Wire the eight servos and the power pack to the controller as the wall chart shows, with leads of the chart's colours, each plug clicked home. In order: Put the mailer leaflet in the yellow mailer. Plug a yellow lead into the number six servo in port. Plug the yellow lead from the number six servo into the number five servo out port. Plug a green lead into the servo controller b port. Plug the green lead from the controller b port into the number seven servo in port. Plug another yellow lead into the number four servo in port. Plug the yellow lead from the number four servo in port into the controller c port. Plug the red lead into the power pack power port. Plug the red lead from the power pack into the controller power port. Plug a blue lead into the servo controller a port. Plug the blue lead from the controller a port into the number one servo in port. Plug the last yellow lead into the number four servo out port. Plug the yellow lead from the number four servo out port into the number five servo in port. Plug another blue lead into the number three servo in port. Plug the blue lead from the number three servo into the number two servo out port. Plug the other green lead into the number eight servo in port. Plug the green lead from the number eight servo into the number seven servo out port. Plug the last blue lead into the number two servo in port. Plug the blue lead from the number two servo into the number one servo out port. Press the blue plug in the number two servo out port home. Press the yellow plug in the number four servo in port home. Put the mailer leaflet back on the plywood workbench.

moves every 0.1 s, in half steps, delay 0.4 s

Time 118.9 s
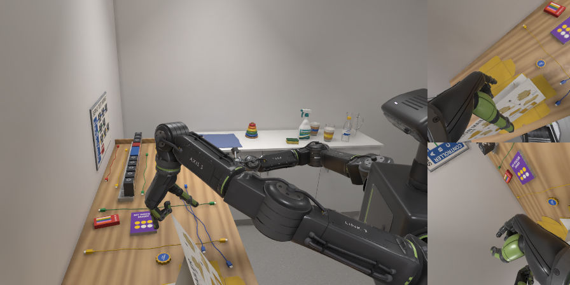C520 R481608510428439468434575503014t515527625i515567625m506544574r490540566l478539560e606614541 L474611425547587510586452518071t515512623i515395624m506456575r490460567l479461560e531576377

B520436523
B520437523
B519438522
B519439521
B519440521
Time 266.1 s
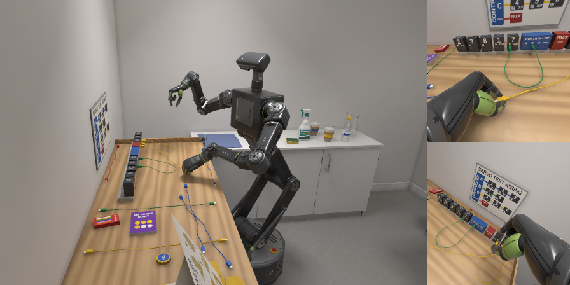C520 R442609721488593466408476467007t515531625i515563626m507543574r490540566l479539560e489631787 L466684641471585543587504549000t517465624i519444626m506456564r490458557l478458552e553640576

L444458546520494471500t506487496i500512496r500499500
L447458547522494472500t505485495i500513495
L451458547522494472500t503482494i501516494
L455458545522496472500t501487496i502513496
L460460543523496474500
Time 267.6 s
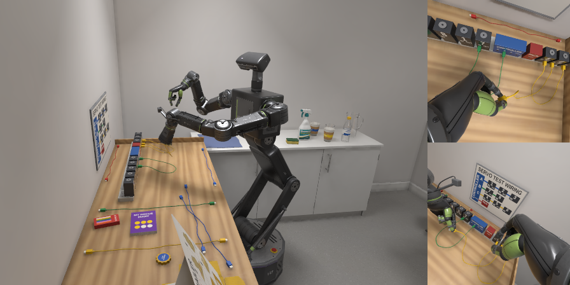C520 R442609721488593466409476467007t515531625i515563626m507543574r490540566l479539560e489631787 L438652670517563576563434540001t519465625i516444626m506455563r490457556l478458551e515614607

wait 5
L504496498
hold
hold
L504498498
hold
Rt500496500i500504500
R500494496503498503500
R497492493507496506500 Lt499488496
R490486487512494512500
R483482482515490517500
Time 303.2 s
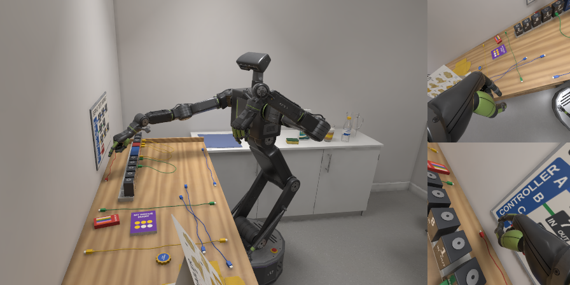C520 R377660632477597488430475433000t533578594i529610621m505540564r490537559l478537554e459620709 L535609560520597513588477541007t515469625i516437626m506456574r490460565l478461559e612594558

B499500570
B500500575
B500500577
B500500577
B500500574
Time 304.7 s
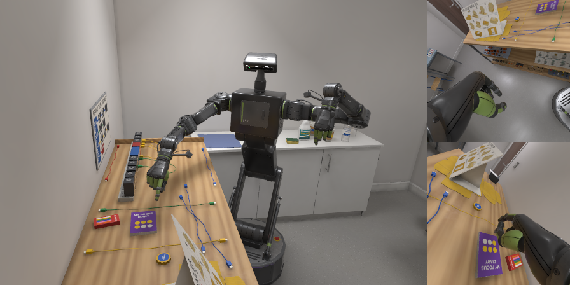C520 R448660528489597477483475405000t533578594i529610621m505540564r490537559l478537554e468619638 L618609564508597522546477586007t515469625i516438626m506456574r490460565l478461559e681594610

hold
R492498510500502500500
R480500518501504497500
R461504534503506497500
R442506547503510497500
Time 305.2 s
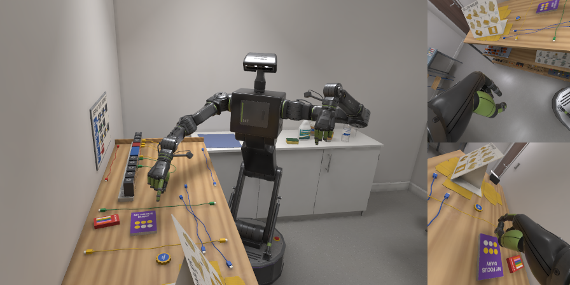C520 R448660528489597477483475405000t533578594i529610621m505540564r490537559l478537554e468620638 L618609564508597522546477586007t515469625i516438626m506456574r490460565l478461559e681594610

R428506558502512495500
R421504563504514494500
R419506568506516493500
R420506570504516494500
R424506573502514495500
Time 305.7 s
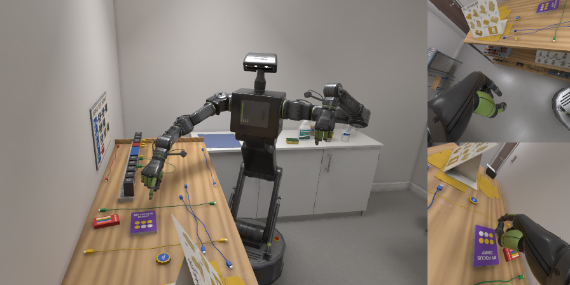C520 R438661535490597479477477405000t533578594i529610621m505540564r490537559l478537554e463621643 L618609564508597522546477586007t515469625i516438626m506456574r490460565l478461559e681594610

R426504574502514495500
R427502576504516494500e469494547
R429502579505516496500e470492549
R431502580503516497500e473496550
R434506581503516497500
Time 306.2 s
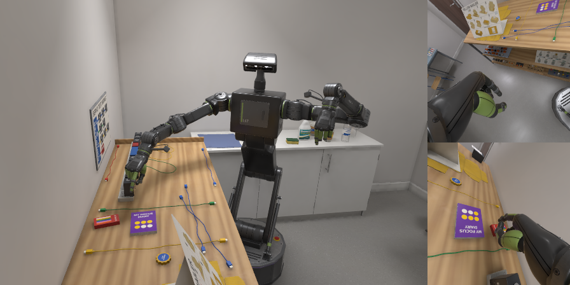C520 R415663556493598483462482409000t533578594i529610621m505540564r490537559l478537554e451623658 L618609564508597522546477586007t515469625i516438626m506456574r490460565l478461559e681594610

R438512584505516496500
R442514584505516496500
R446516587505516496500
R448516588505516496500
R451518589505516496500
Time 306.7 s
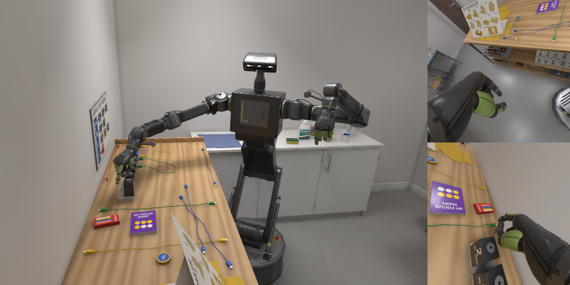C520 R397665577495599487448487416000t533578594i529610621m505540564r490537559l478537554e444622673 L618609564508597522546477586007t515469625i516438626m506456574r490460565l478461559e681594610

R453522590505516497500
R457526593505516497500
R461528593505516497500
R465530591507516497500
R469530589507516497500
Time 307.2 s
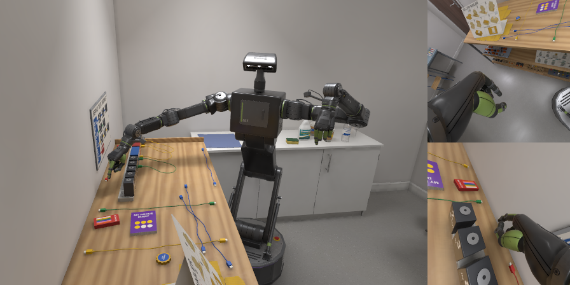C520 R384670598497600492437492423000t533578594i529610621m505540564r490537559l478537554e441622684 L618609564508597522546477586007t515469625i516438626m506456574r490460565l478461559e681594610

R472528583505516497500
R476522573505514497500e497488532
R484516551504508498500
R490508531502504499500
R496504515
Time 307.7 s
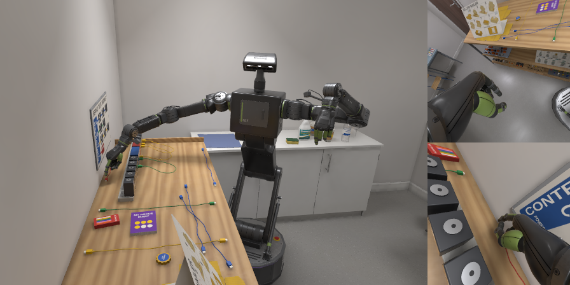C520 R374679622499600498426498433000t533578594i529610621m505540564r490537559l478537554e440622698 L618609564508597522546477586007t515469625i516438626m506456574r490460565l478461559e681594610

R500498504500502500500
hold
hold
hold
hold
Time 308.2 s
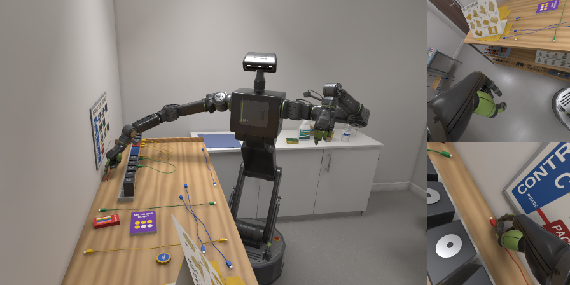C520 R370683632500600500422500438000t533578594i529610621m505540564r490537559l478537554e439620703 L617609564508597522546477586007t515469625i516437626m506456574r490460565l478461559e681594610

hold
hold
hold
R504496500
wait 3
R500500500
R497504497
R493508494
R491512495
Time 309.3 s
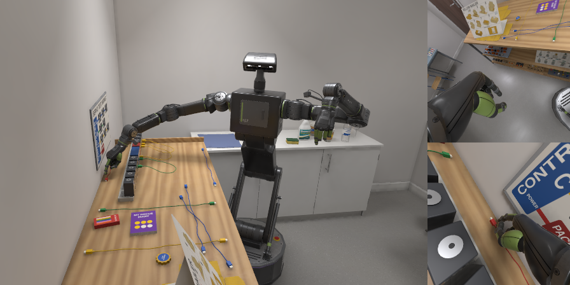C520 R370682632500600500422500438000t533578594i529610621m505540564r490537559l478537554e439620704 L617609564508597522546477586007t515469625i516438626m506456574r490460565l478461559e681594610

R491516495
R494518496
R500516500
R507512501
R515508504
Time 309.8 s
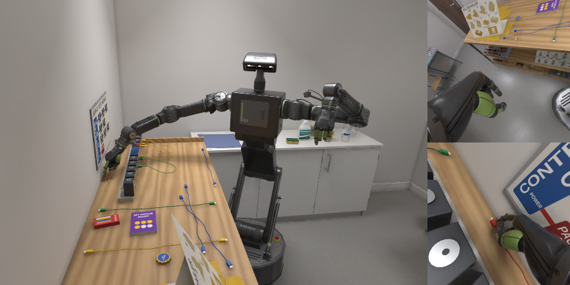C520 R368686631500600500422500438000t533578594i529610621m505540564r490537559l478537554e440622699 L617609564508597522546477586007t515469625i516438626m506456574r490460565l478461559e681594610

R522504505
R525496506
R525490506
R518476505
R510462502
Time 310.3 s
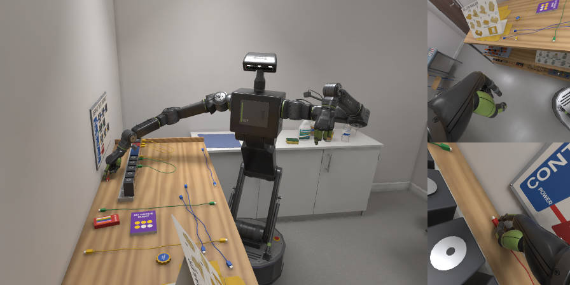C520 R370689631500600500421500438000t533578594i529610621m505540564r490537559l478537554e440624699 L617609564508597522546477586007t515469625i516438626m506456574r490460565l478461559e681594610

R503442501
R500426500
R498416501
R500412500
R503418501
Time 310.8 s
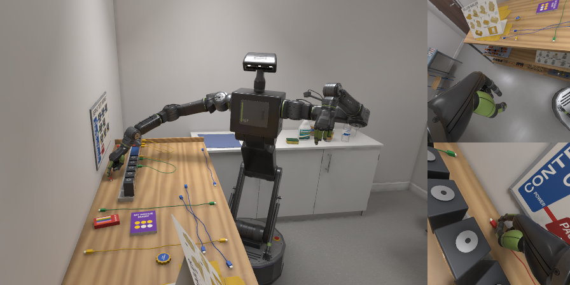C520 R374682631500600500422500438000t533578594i529610621m505540564r490537559l478537554e439619706 L617609564508597522546477586007t515469625i516438626m506456574r490460565l478461559e681594610

R501430502
R501450502
R503468501
R503484501
R501494502
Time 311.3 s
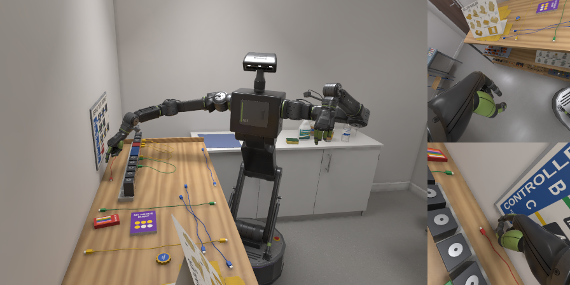C520 R374661631500600500422500438000t533578594i529610621m505540564r490537559l478537554e438613709 L618609564508597522546477586007t515469625i516438626m506456574r490460565l478461559e681594610

hold
hold
hold
R503486501
R503476501
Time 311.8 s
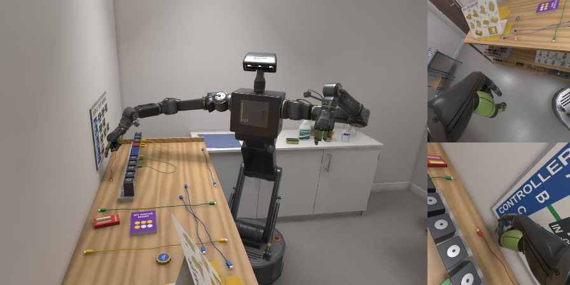C520 R374657631500600500422500438000t533578594i529610621m505540564r490537559l478537554e438612709 L617609564508597522546477586007t515469625i516438626m506456574r490460565l478461559e681594610

R501470502
R501472502
R501480502
hold
hold
hold
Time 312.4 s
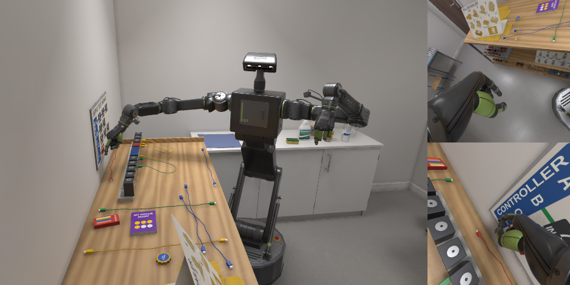C520 R374652631500600500422500438000t533578594i529610621m505540564r490537559l478537554e438611708 L617609564508597522546477586007t515469625i516438626m506456574r490460565l478461559e681594610

Rt500498502
Rt499484515i496499501m501500501
Rt493454531i492497503m501501505r500501501l501500501
Rt488430529i489496503m501501506r500501503l501501503
Rt486428514i491496502m500502507r500502506
Rt488456501m500503506l500501504
Rt493475495l500501503
Rt496489497i499500500l501500501
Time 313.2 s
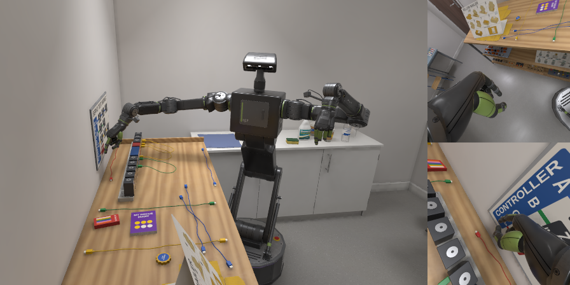C520 R374652631500600500422500438000t532563610i525610622m506540566r490537559l478537554e438611708 L617609564508597522546477586007t515469625i516438626m506456574r490460565l478461559e681594610

Rr500501501l501501501
R502500499t499514501i499489502
R501504497495502498500
R501514493489506494500i500487501
R501524488481512493500t500509500i500489500
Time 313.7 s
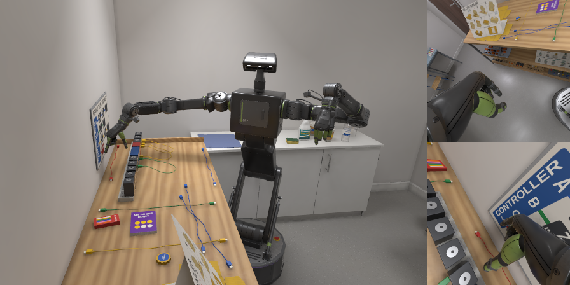C520 R374652631500600500422500438071t515489623i516606624m506544574r490539565l479539559e438611708 L617609564508597522546477586007t515469625i516438626m506456574r490460565l478461559e681594610

R501532484476514491500t500510500i500490500
R501534484471516489500t500511500i500490500
R500528487468516488500t500510500i500490500
R498518490468518488500t500509500i500489500
R495506494470520487500t500509500i500488500
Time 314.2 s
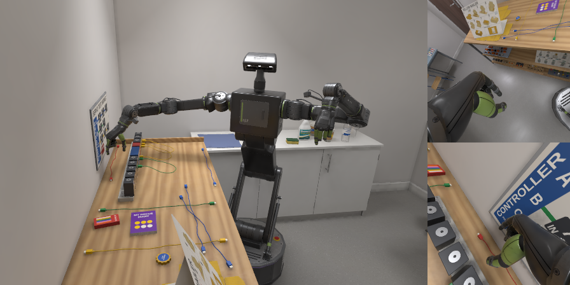C520 R374656629504599490418497443044t515507625i515588626m506544574r490540566l479539560e438612709 L617609564508597522546477586007t515469625i516438626m506456574r490460565l478461559e681594610

R493498499469520486500t500509500i500494500e500492513
R490498502470518487500t500503499i500493499
R490504507473518490500t500501499i500497499
R492524506481516491500t501506498i501490498m500500499r500500499l500500499
R494550501487512495500t500503500i500498500m500499500r500500501l500499500
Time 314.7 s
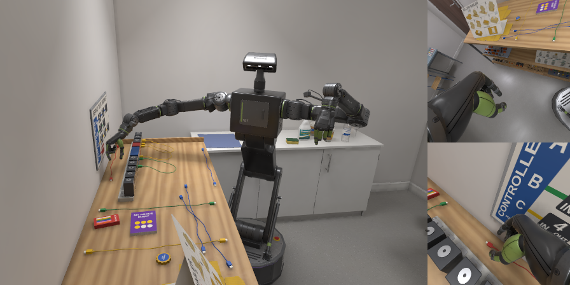C520 R373661624511591461409493458021t515522625i515572626m506544574r490540566l479539560e439613713 L617609564508597522546477586007t515469625i516438626m506456574r490460565l478461559e681594610

R496572495490506498500t501507499i501493499m500500499r500500499l500500499
R497580495t499499501i499503501m500500501r500500501l500500501
R497568495t500498501
R498546496
R499522498
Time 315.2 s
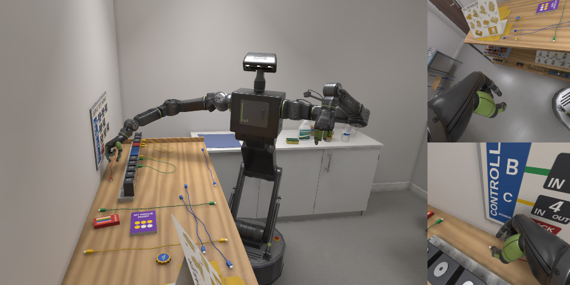C520 R370669624511581443404494472011t515528624i516564625m506543574r490540566l479539559e440618713 L618609565508597522546477586007t515469625i516438626m506456574r490460565l478461559e681594610

Rl500500499
hold
R501498502
hold
hold
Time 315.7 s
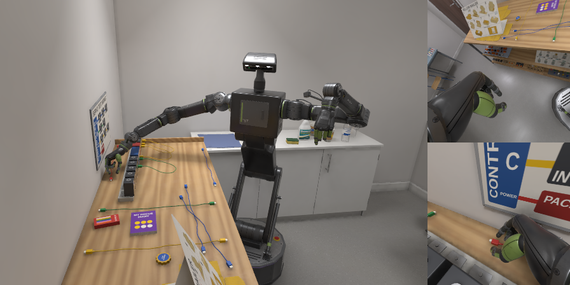C520 R369682623511581442404494473013t515527625i515566625m506543575r490540566l478539560e441625708 L617609564508597522546477586007t515469625i516438626m506456574r490460565l478461559e681594610

hold
R503496501
hold
hold
hold
hold
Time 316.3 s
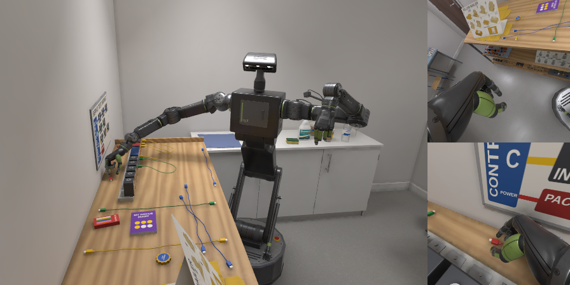C520 R369683623511581442404494473014t515527625i515566625m506543575r490540566l478539559e441625708 L617609564508597522546477586007t515469625i516438626m506456574r490460565l478461559e681594610

R500496500e506514499
Re508520498
R503498501e509520500
R503496501e508520498
Re506516499
hold
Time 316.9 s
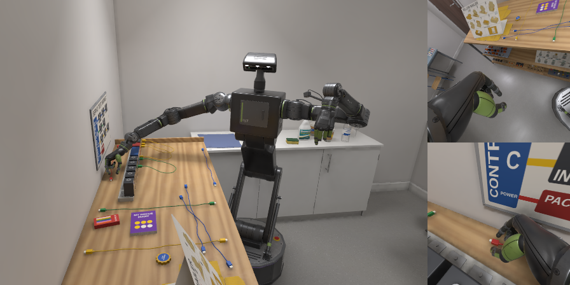C520 R369682623511581442404494473014t515527625i515566625m506543575r490540566l478539559e442626708 L617609564508597522546477586007t515469625i516438626m506456574r490460565l478461559e681594610

hold
hold
hold
hold
hold
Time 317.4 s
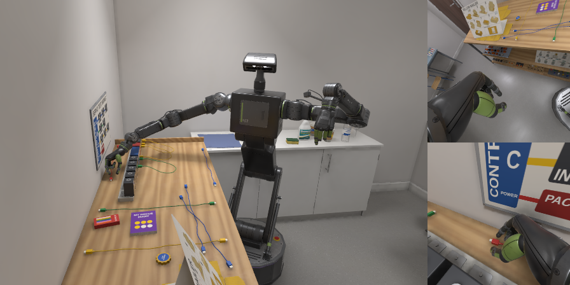C520 R369683623511581442404494473014t515527625i515566625m506543575r490540566l478539559e443630707 L617609564508597522546477586007t515469625i516438626m506456574r490460565l478461559e681594610

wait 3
R500498500
R497502499
R495508498498502501500
R492512497
R493516499
R493518499
R497518499
R500514500
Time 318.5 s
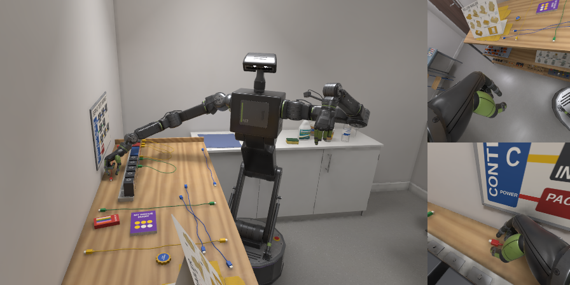C520 R368684623510581442404494474014t515527625i515566625m506543575r490540566l478539559e443631706 L617609564508597522546477586007t515469625i516438626m506456574r490460565l478461559e681594610

R501508502
R501502502
hold
Rt499500500
Rt498506500i500495500
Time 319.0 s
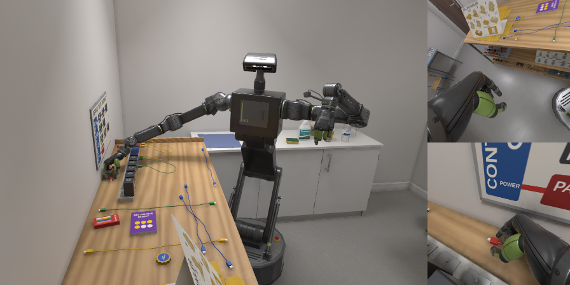C520 R366689622510580442404494474014t516526625i515566625m506543575r490540566l478539559e445635701 L617609564508597522546477586007t515469625i516438626m506456574r490460565l478461559e681594610

Rt499506500
Rt499506500i501495500
Rt499506499i501494500
Rt499506499
R501500502i500494500
Rt499505498i501494498m500500499r500500499
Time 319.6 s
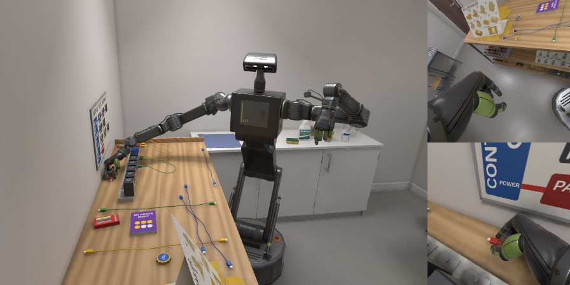C520 R367689622510580442404494474007t516531625i515562626m506543575r490540566l478539559e445635701 L618609564508597522546477586007t515469625i516438626m506456574r490460565l478461559e681594609

Rt500515495i502485494m500500497r500500497l501500498
Rt501524490i504477489
Rt501526490i504476489m500500497r500500497l501501497
Rt501526489m500500497r500500497
Rt501523491i502479490m500500497r500500497l501500498
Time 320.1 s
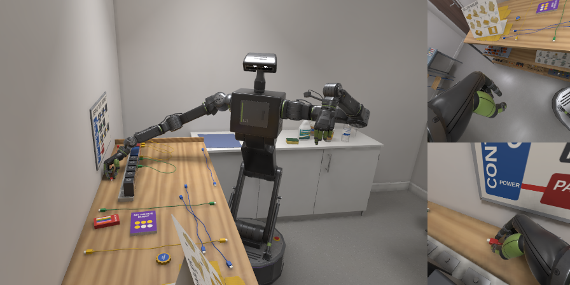C520 R367689622510581442404494474003t517533625i516558626m506544574r490540566l478539559e445635701 L618609564508597522546477586007t515469625i516438626m506456574r490460565l478461559e681594609

Rt502525490i502476489m500500497r500500497l500500498
Rm500500497r500500497l500500498
Rm500500497l500500498
R501496502m500500497r500501497l500501498
R503488503
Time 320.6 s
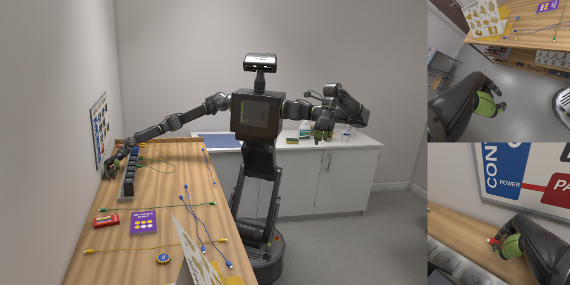C520 R367690622510581442404494474001t517535624i516558625m506544569r490540561l479540555e445635701 L618609564508597522546477586007t515469625i516438626m506456574r490460565l478461559e681594609

R506476504t501522492i504479491m500500497l500501498
R509452509498498501500t500514495i502486495r500501498
R515430513496496500500t500511496i502489496m500501498l500501499
R517412517491494500500t501513496i502488496r499501499
R516404519487494500500r499502499
R509406529480494500500t501516495i502485494
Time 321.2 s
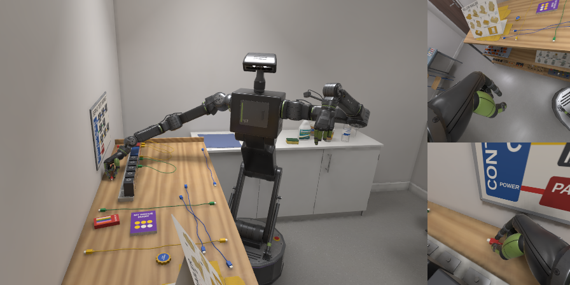C520 R367687623510580442404494474001t516535624i516558625m506544564r490541557l478541552e444632705 L617609564508597522546477586007t515469625i516438626m506456574r490460565l478461559e681594610

R506414537476496500500t501518494i503483493r500501500
R501434541476498500500t502520492i504480491e507464552
R500452544478502499500t502523491i504478490
R499462545478502499500t503525490i504476489
R499462555474504501500t503523491i501478490
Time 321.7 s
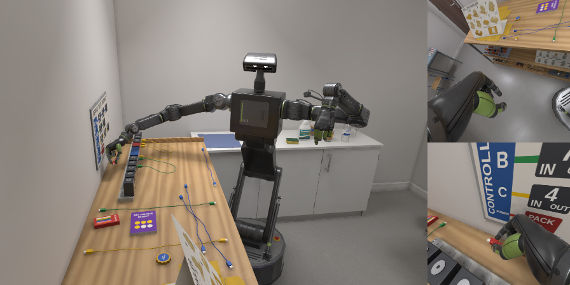C520 R370666627512574434405490471002t516534624i516558626m506545563r490543556l478542551e442622718 L618609565508597522546477586007t515469625i516438626m506456574r490460565l478461559e681594610

R494458569472506502500t504525490i502476489
R493452580470508503500i504477489
R493448585469508504500t505525489
R495448588471510505500
R496448586476512505500e539532532
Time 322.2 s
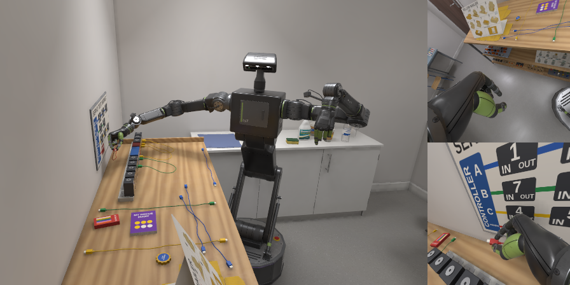C520 R369652640510559420404484476002t515535624i516557625m506545563r490543556l478542551e446621731 L618609564508597522546477586007t515469625i516438626m506456574r490460565l478461559e681594610

R496448586478512504500e536522530
R496446586478512506500
R496446586480512505500
R496446586480514505500
R496446586479514507500
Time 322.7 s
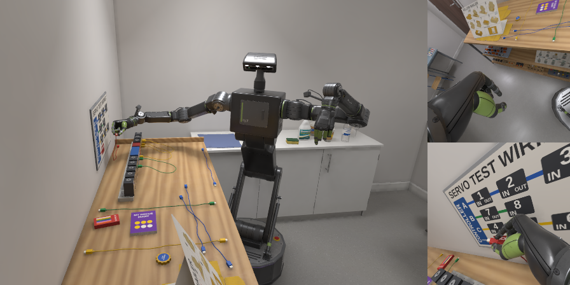C520 R366637665498535406403475492001t517535624i517558625m506545563r490543556l478542551e460635742 L617609565508597522546477586007t515469625i516438626m506456574r490460565l478461559e681594610

R496446586479512507500e520512510
R495444584481512507500t501517494i502482493
R496444581481512507500t501510497i501489496
R495442579481512507500
R494438578483512506500
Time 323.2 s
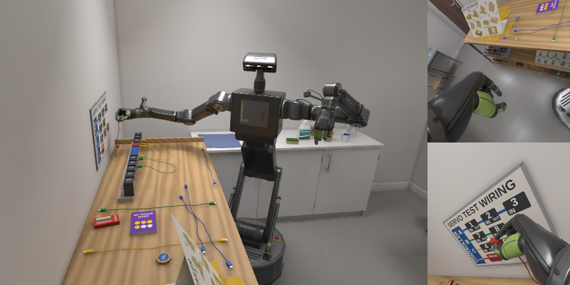C520 R364623689485517403405470510001t517535624i517558625m506545563r490543556l478542551e467640746 L618609565508597522546477586007t515469625i516438626m506456574r490460565l478461559e681594610

R493434576485512505500
R492432574485512505500e498480514
R492432574485514505500e495478513
R492432574485514505500e493478510
R493430571483512506500e490476507
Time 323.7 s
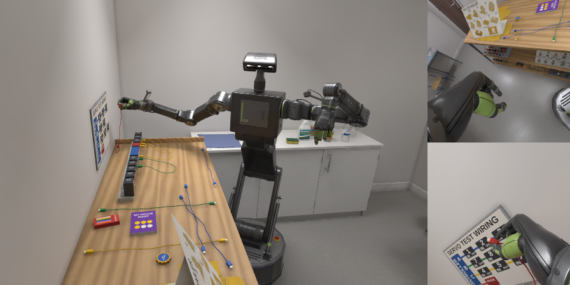C520 R363609709474501403409467524002t517534624i516558625m506545563r490543556l478542551e468640748 L618609565508597522546477586007t515469625i516438626m506456574r490460565l478461559e681594610

R494432567484512508500
R495432560485514507500
R498430552485514507500t501513496i502487496
R502430539485510509500t501512497i502489496
R507432530483506510500
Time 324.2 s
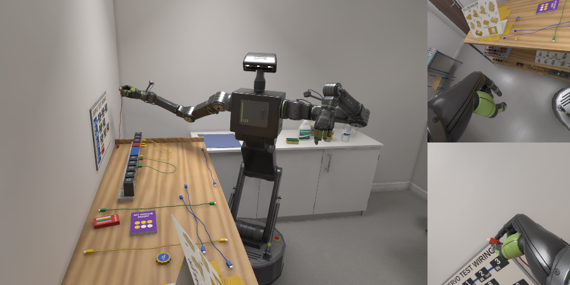C520 R360590730464486408414468539002t517534624i516558625m506545563r490543556l478542551e466633751 L618609565508597522546477586007t515469625i516438626m506456574r490460565l478461559e681594610

R507434519483500510500t500511497
R509436509482492513500
R511434499478486515500e473478484
R512432492478480515500
R513428481477476513500
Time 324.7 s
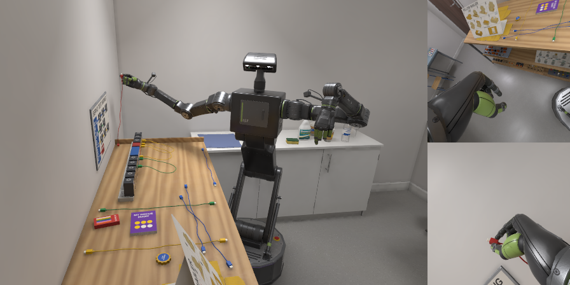C520 R360570744457469415421468552002t517534625i516558625m506545563r490543556l478542551e462627750 L618609565508597522546477586007t515469625i516437626m506456574r490460565l478461559e681594610

R514420474476476509500
R515418471477478506500
R513416472476480505500
R512426474479482503500
R511442477486486502500
